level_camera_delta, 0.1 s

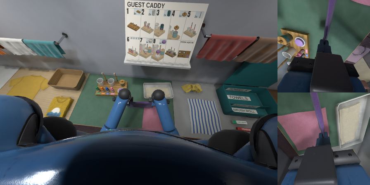R 121 735 294, 0 99 17, 6 -17 98, 5. L -89 734 303, 0 98 18, -6 18 -98, 4. Base. Camera 901, 0 88 47, 100 0 0

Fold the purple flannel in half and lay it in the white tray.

R539493514506497499499 L539495510505497499497 B500500500
